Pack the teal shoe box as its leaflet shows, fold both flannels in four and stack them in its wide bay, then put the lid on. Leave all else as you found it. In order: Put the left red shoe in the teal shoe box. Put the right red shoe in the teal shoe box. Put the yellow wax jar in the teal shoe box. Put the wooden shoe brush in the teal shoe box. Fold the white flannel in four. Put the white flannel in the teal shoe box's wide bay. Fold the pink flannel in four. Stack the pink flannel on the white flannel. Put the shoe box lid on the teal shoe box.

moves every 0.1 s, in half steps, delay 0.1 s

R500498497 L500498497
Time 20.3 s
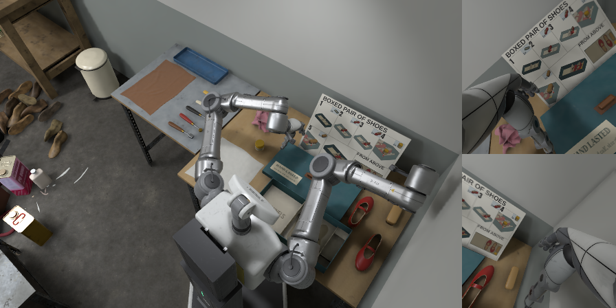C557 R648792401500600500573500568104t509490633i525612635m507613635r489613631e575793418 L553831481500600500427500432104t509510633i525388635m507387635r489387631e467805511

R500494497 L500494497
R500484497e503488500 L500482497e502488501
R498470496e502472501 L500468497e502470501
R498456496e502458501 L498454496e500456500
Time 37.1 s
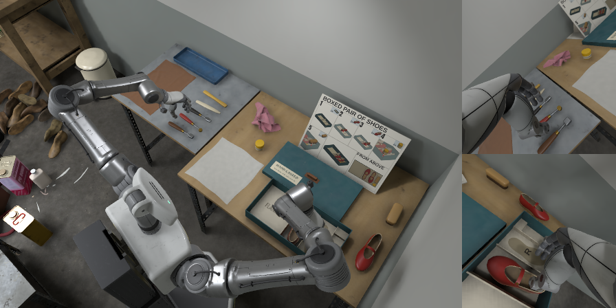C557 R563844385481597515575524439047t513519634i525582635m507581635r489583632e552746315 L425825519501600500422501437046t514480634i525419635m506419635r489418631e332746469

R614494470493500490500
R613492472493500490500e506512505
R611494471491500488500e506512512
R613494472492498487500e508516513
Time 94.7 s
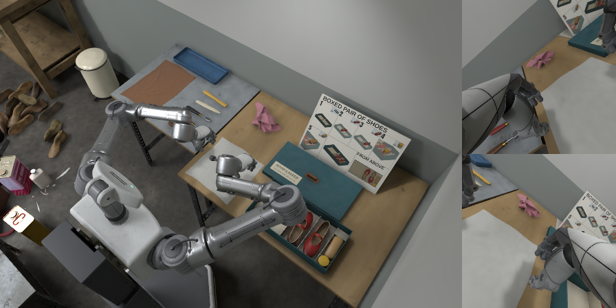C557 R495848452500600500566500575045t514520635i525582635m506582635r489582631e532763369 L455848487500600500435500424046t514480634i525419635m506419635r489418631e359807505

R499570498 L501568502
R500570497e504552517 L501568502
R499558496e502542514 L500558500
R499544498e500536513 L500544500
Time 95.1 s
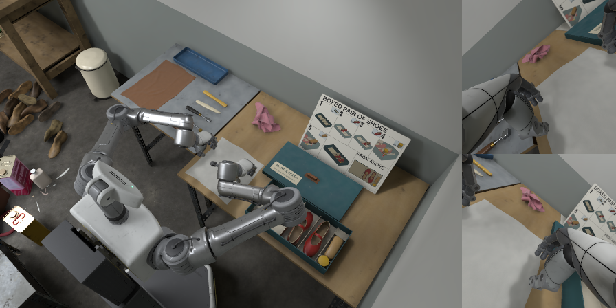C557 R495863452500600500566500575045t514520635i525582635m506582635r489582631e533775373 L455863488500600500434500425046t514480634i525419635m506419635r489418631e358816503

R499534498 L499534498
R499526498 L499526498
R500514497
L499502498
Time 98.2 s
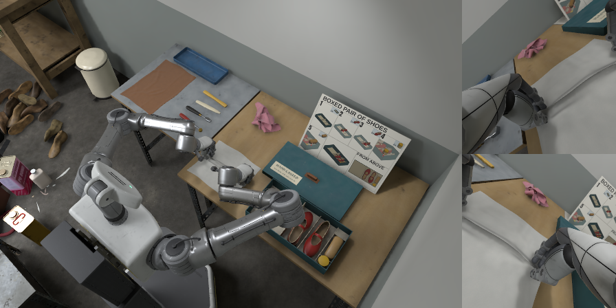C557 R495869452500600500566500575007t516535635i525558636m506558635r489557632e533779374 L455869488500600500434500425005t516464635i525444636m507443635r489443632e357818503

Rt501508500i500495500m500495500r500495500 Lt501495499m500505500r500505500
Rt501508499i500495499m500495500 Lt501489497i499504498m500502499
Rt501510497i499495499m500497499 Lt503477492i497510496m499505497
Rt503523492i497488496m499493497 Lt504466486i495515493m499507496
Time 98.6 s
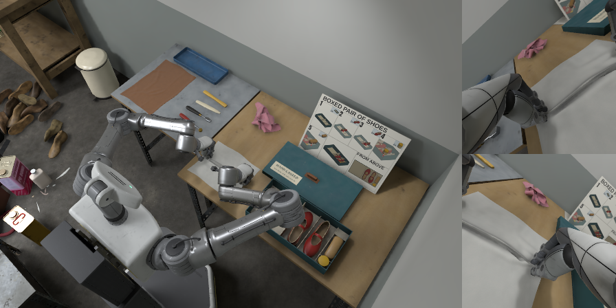C557 R495869452500600500566500575000t516539636i526554636m507554636r489552632e533779374 L455869488500600500434500425000t516462635i525449635m507447635r489448632e357818503

Rt504534485i495483492m499490494 Lt505463484i495517492m499508496
Rt505537484i495482492m499489494 Lt505464484i494516492
Rt505536484 Lt504465484i494516492
Rt505536483 Lt504465484
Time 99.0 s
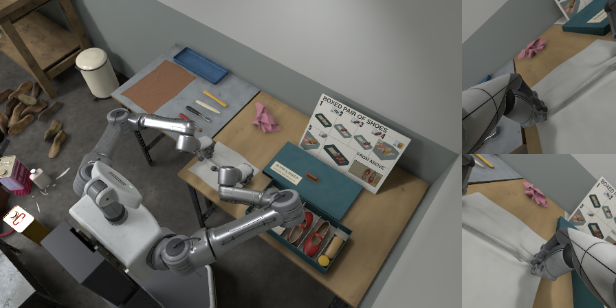C557 R495869453500600500566500575000t517540635i524554636m506554636r489552632e533779374 L455870488500600500434500425000t517460635i526448635m505448634r489448632e357819503

Rt505536483 Lt504466484
Rt505536483 Lt504466484
Rt505536483 Lt504466484
R500502497t505536483 L497502500t504466484
R500486497t505536483 L497484500t504466484
R500464497t505536483 L499462498t504466484
R499444498t505536483e496458493 L500442497t504466484
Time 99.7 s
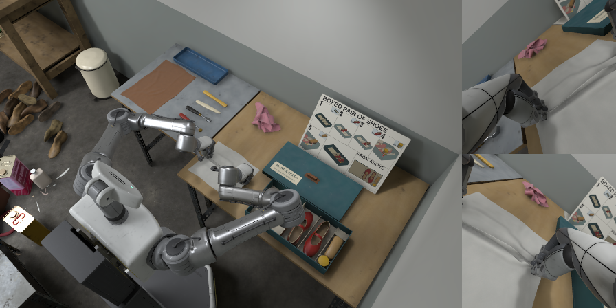C557 R495868453500600500566500575000t517540635i524553635m506553636r489552632e533779374 L455869488500600500434500425000t517459635i526448635m505448634r489448632e357818503

R496434498t505536483e495448491 L499432496t504466484
R499420498t505536483e493440485 L497420497t504466484
R500408500t505536483e491434481 L499408498t504466484
R499404498t505536483e490432477 L500404500t504466484
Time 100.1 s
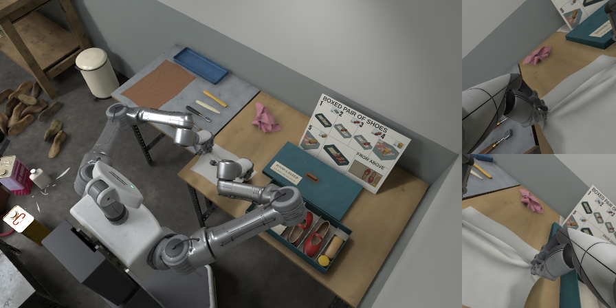C557 R495852453500600500566500575000t517540635i524553635m506553636r489552632e532764369 L455852488500600500434500425000t517459635i526448635m505448634r489448632e359808505

R500410500t505536483e489438478 L503410500t504466484
R513444515t505536483e491464492 L515444514t504466484
R527482532498500501500t505536483 L526482530498500501500t504466484
R541520544494500505500t505536483 L541520544494500505500t504466484
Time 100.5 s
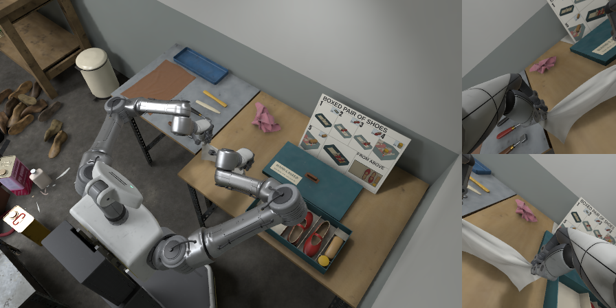C557 R496837454500600500566500575000t517540635i524553635m506553636r489552632e530756366 L456837489500600501434501425000t517459635i526448635m505448634r489448632e361801506

R546542550489500509500t505536483 L546542550489500509500t504466484
R550548552486500515500t505536483 L549550553485500513500t504466484
R547548552485500516500t505536483e489524549 L549550553483500514500t504466484
R547550552483500514500t505536483 L547550552483500514500t504466484e559526483
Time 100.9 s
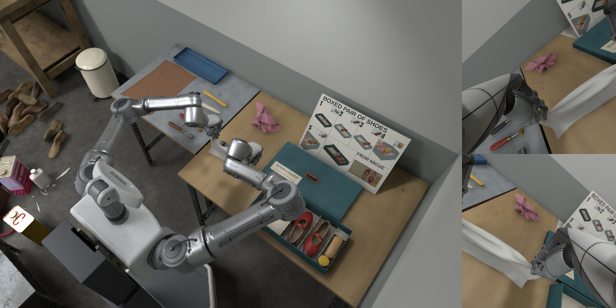C557 R505844464493599492566511575000t517540635i524553635m506553636r489552632e530760372 L466844500493599492434489425000t517459635i526448635m505448634r489448632e368803505

R547552552483500514500t505536483 L545552551483500514500t504467484e564528479
R546552547486500515500t505536483 L542554548485500513500t504467484
R542552543488500513500t505536483 L541552544488500510500t504467484
R537548537489500509500t505536483 L537550540491500508500t504467484
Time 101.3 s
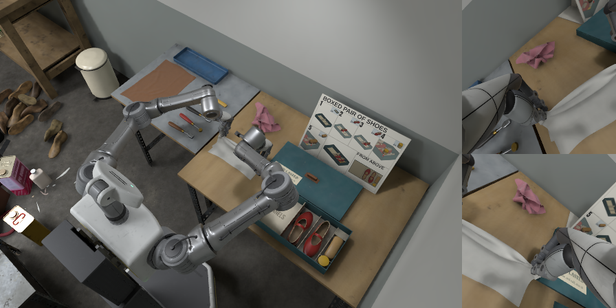C557 R515856475481596479563528572000t517540635i524553635m506553636r489552632e526767384 L475855511481596479437472428000t517459635i526448635m505448634r489448632e381807501

R532544533493500504500t505536483 L530546535492500507500t504467484
R526538527497502503500t505536483 L525538529497500505500t504467484
R521530521497502503500t505536483 L520530523500500503500t504467484
R511518509t505536483 L510516512t504467484
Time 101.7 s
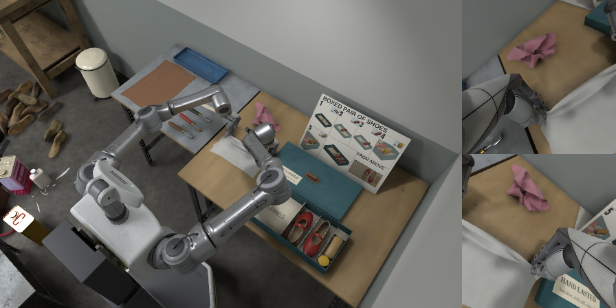C557 R522865483475593473561537570000t517540635i524554635m506553636r489552632e522777393 L482865518475593472439462431000t517458635i526447635m505448634r489448632e393809496

Rt505536483 Lt504467484
Rt505536483 Lt504467484
Rt505536483 Lt504467484
Rt505536483 Lt504467484
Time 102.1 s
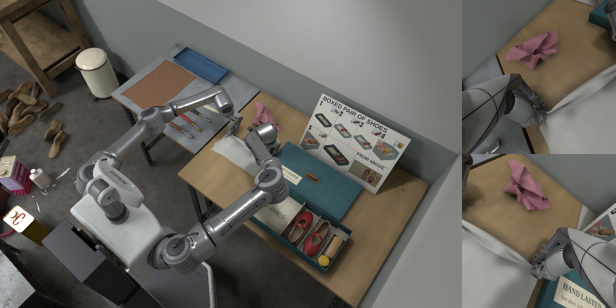C557 R523868485475593472561538569000t517540635i524554635m506553636r489552632e521779395 L483867520475593472439463431000t517458635i526447635m505448634r489448632e395809495

Rt505536483 Lt504467484
Rt505536483 Lt504467484
Rt505536483 Lt504467484
Rt505536483 L499498498t504467484
Rt505536483 Lt504467484
Rt505536483 Lt504467484
Rt505536483 Lt504467484
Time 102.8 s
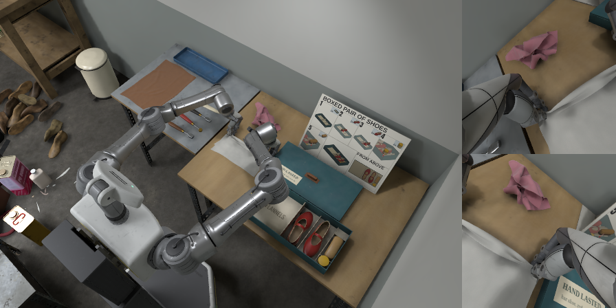C557 R523868485475593472562538569000t517540635i524554635m506553636r489552632e521779395 L484868520475593472439463430000t517458635i526447635m505448634r489448632e396809495

Rt505536483 Lt504467484
Rt505536483 Lt504467484
R500496500t504532486i497484493m500492496r500502500 L499496498t503470487i495515493m501505497r500498500
R503494503t501515493i500501499m500505498r499512501 L501494502t501487494i498500499m501493500r499488501
R505494503t498491499i501517501m500517500r500521501 L503494503t498511499i501482501m501483501r500479501
R505494503t497480499i500523500m499521500r500523500 L504494505t496522500i502479500m500479501r500477500
R504488505t496476500i500521499m500516500r500517500 L504486505t496525500i500479499m500483500r500485499
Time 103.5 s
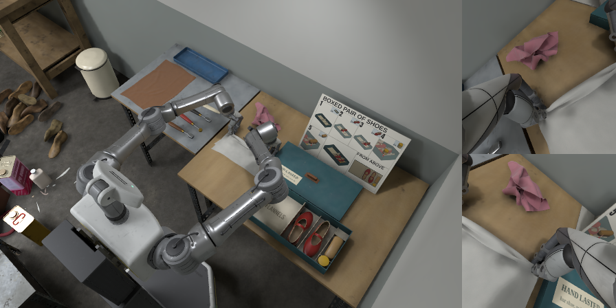C557 R525867485475593472561538569007t517540634i525562636m507564635r489567632e520780396 L484867521475593472439463430007t517460633i525438636m507437635r488433632e397809494

R504476505t498486500i500513499m500512500r500509499 L504474505t498513500i500487499m500487500r500491499
R498462504502494499500t499496500r500507499e492484507 L499462498502502499500
R487450503504484499500t500501500i500501500r500503499 L490450485503506497500
R465450499507468499500t500501500r500501500 L473452463503514495500r500499500
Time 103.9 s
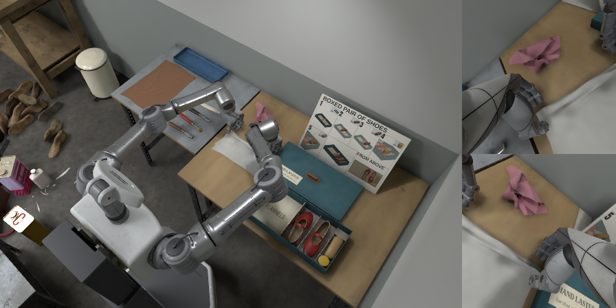C557 R525861487476593472559537572043t514521634i525580635m507579635r489581631e520776396 L485861522475593473438464431043t514479634i525420635m507421635r489420631e396805496

R436466490511448501500r500499500 L450468433506524492500
R415482484516434500500 L430484413509530489500e404526533
R406488481517428501500 L422488404509532489500e403532526
R408490479517428501500 L423488402506534489500
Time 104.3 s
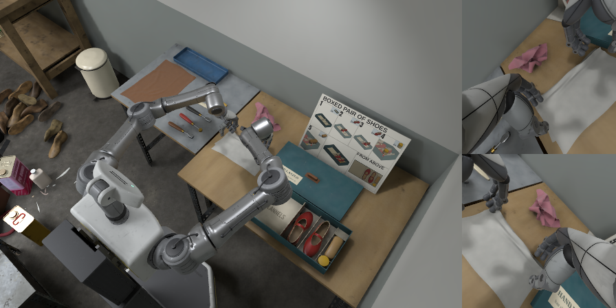C557 R511855485488596473526529592042t514521634i525579635m507580635r489581631e524772389 L474855508478596484424473441043t514479634i525420635m507420635r489420631e376809502

R411490482517428501500e511506482 L425490401506534489500
R410492488515426503500e503508497 L430492407508534491500
R408492500515426505500e496522514 L441492419506534489500
R409496518515428508500e488534529 L456494434505532488500
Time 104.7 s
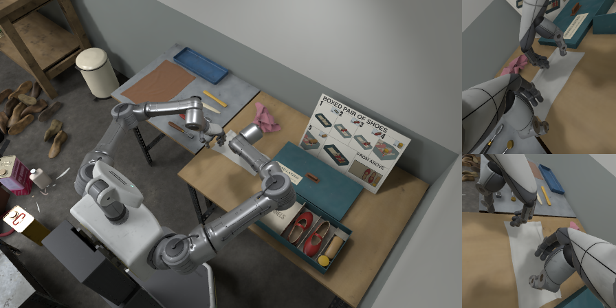C557 R493853482501598482474518595042t514521634i525579635m507580635r489581631e526774387 L459853488485599497409484460043t514479634i525420635m507420635r489420631e360811504

R413496533513428509500 L471496448504532489500
R415498545512428511500 L482498460504532489500
R423500548510434512500 L491498471502530487500
R434500543508446512500 L494500478501526489500
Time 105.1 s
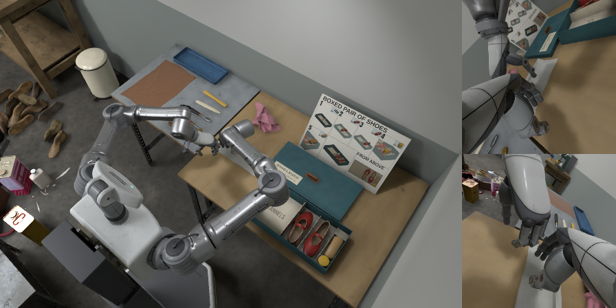C557 R474853490501600492428506569042t514521634i525579635m507580635r489581631e519785398 L454853478494600504402495482043t514479634i525420635m507420635r489420631e352813504

R451498532505460509500 L497500484501518492500
R470498518504476505500 L498498489502510496500
R487498503
R497498497501498502500 L500498494500502500500
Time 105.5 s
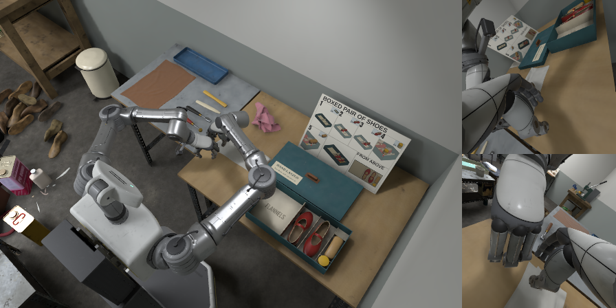C557 R465853496497600495413500549042t514521634i525579635m507580635r489581631e513791405 L454853476500600506400500494043t514479634i525420635m507420635r489420631e350814504

hold
hold
B502501497
L500498497 B511505486
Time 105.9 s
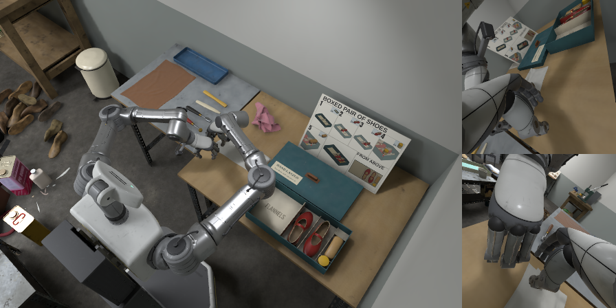C557 R465853496497600495412500548042t514521634i525579635m507580635r489581631e513791405 L454853476500600505400500495043t514479634i525420635m507420635r489420631e350814504

B523510471
R505502503500500500500 B533515458
B539517451
B540517450
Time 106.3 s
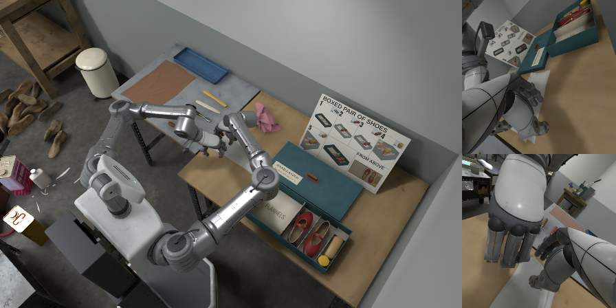C557 R481853499497600495417500556042t514521634i525579635m507580635r489581631e521791404 L468853480500600505400500504043t514479634i525420635m507420635r489420631e371814521

B536515455
B527512465
B514507481
hold
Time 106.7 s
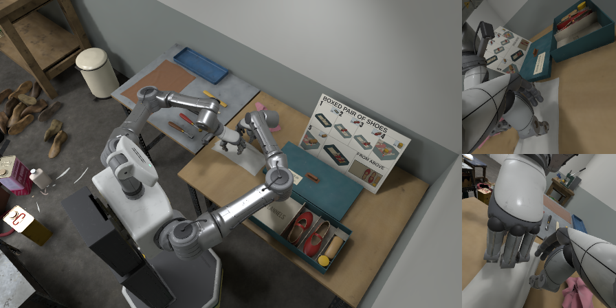C557 R501853501496600496424500565042t514521634i525579635m507580635r489581631e529791402 L486853484500600505401500515043t514479634i525420635m507420635r489420631e390814532

hold
hold
hold
hold
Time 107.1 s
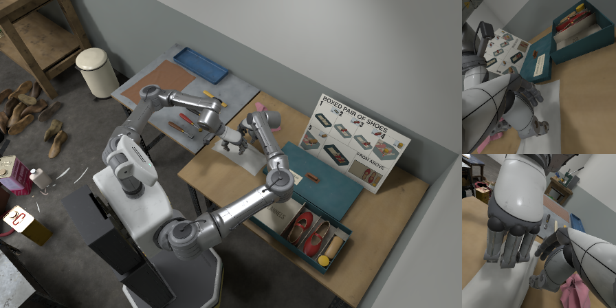C557 R502852500496600496425500566042t514521634i525579635m507580635r489581631e529790402 L486852483501600505401500516043t514479634i525420635m507420635r489420631e391814533

hold
hold
hold
hold
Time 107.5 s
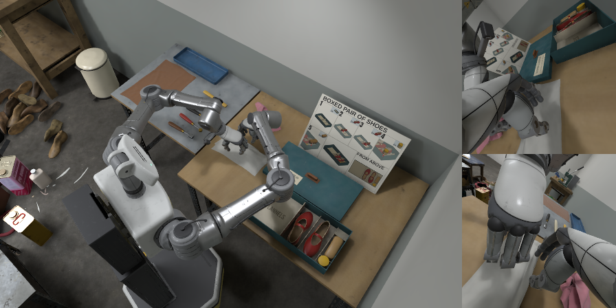C557 R502853501496600496425500566042t514521634i525579635m507580635r489581631e529791402 L487853483501600505401500516043t514479634i525420635m507420635r489420631e391814533

R500502497 L501502498
R498520496500498500500 L503520502500504500500
R496538495 L505540504500506500500
R495552496500496500500 L508554506500508500500
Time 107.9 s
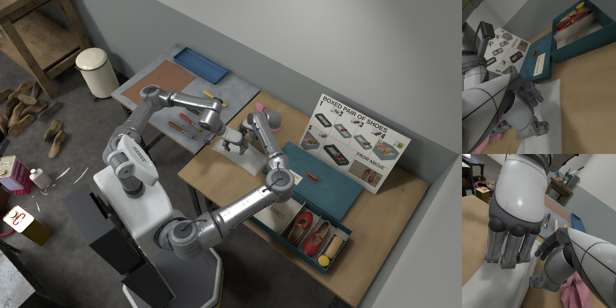C557 R502856501496600496424500565042t514521634i525579635m507580635r489581631e529794402 L487856484501600505402500518043t514479634i525420635m507420635r489420631e391816533

R495554496 L508554506500508500500
R495544496501498498500 L506544505
R496532495 L502534501501502498500
R496522495e494512511 L500524500501502498500
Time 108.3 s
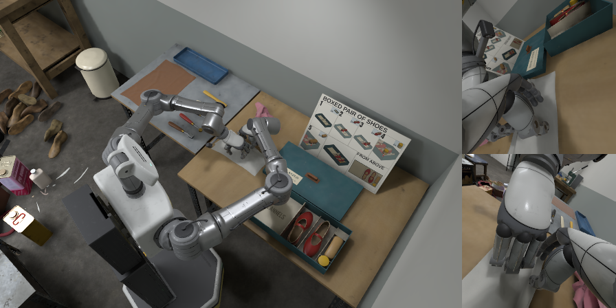C557 R501866501497600496423500564042t514521634i525579635m507580635r489581631e528800403 L489867485500600505403499522043t514479634i525420635m507420635r489420631e389821532

R498518496 L498518499
R500512497 L500510497
Lt500499500r500501500
Lt500495500i500502500m500501500r500504500
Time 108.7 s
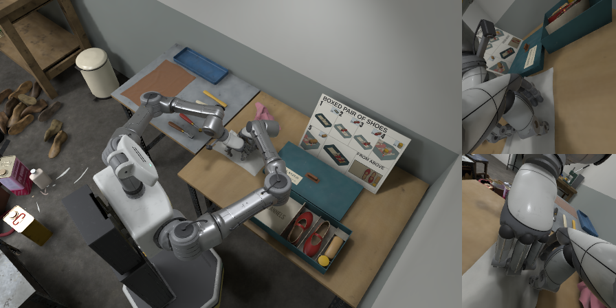C557 R501869501497600497423500564042t514522634i525579635m507579635r489581631e528800403 L489870485502600505403501523043t514479634i525420635m507420635r489420631e389823531

L498506499t500492499i500503500m500502500r500505500
Rm500501501 Lt500493499
Rt500503500i500497500m500498500r500497500 Lt501487497i499508499m500504499r500503500
Rt501504500i500496500m500496500r500495500 Lt501479494i499514497m500507498
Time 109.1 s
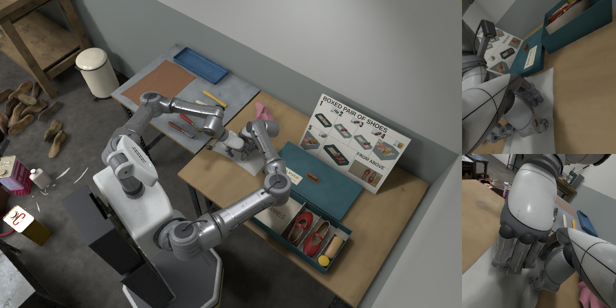C557 R501869501497600497423500564041t514522634i525579635m507579635r489581631e528801403 L489870485502600505403501523035t515472633i525421635m507422635r489425631e389823531

Ri500496500 Lt502475492i499517496m500509498r500502500
Rt501504500i500496500m500496500r500495500 Lt501481494i499514497m500508499r500503500
Rt501504500i500496500m500496501r500495500 Lt500489496i499510498m500507499r500505500
Ri500496500r500495500 Lt499491497i499509498m500506499r500505500
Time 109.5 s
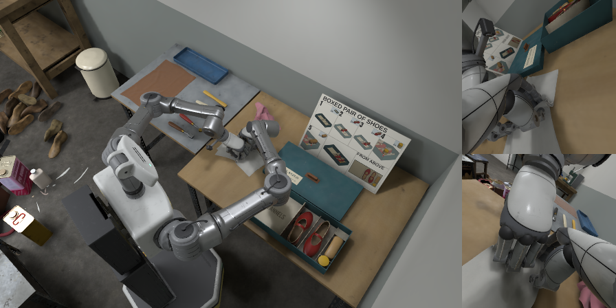C557 R501869501497600496423500564033t514525634i525574635m507575635r489575631e528800403 L489870486502600505403501523002t519451628i524435632m507431633r489428631e389823531

Rt501504500i500496500m500496500r500495500 Lt499490497i499510498m500506499r500505500
Ri500496500m500496500r500495500 Lt500489496i499511497m499506499r500504500
Rt501504500i500496500m500496500r500495500 Lt500488495i499512497m499507499r500504500
Ri500495500m500496500r500495500 Lt500486494i499513496m499507498r500504500
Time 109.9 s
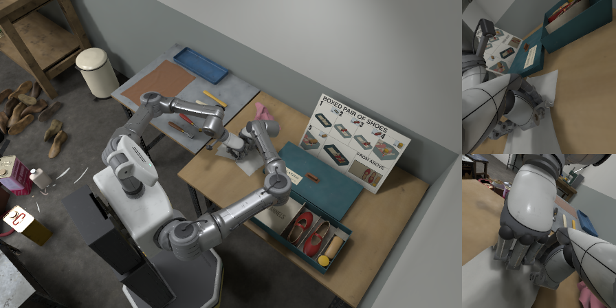C557 R501869501497600496423500564025t515528634i525569635m507570635r489568631e528800403 L489870486502600505403500523001t519451629i524436633m506434634r489434631e389823531

Rt501504500i500495500m500496500r500495500 Lt500486494m500507498
Rt501504500i500495500m500496501r500495500 Lt501485493i499514495m500507497r500503500
Rt501504500i500495500m500496501r500495500 Lt501484493
Rt501504500i500495500m500496500r500495500 Lt501484493m500508497
